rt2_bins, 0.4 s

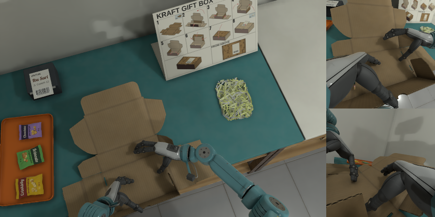R 509 -60 42, -1 68 -73, 72 52 47, 96, tips 18 -12 123, 21 106 124, 4 106 125. L 404 21 49, -25 -67 -70, -92 -6 39, 96, tips 16 18 121, 21 -105 124, 5 -124 121. Base. Camera 185 -13 1338, 36 -12 -93, -30 -95 0

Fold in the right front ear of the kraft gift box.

0 128 128 128 128 128 128 0 126 128 128 128 128 128 128 128 128 136 128 131 129 127 130 0 128 124 129 128 128 128 128 137 132 128 128 128
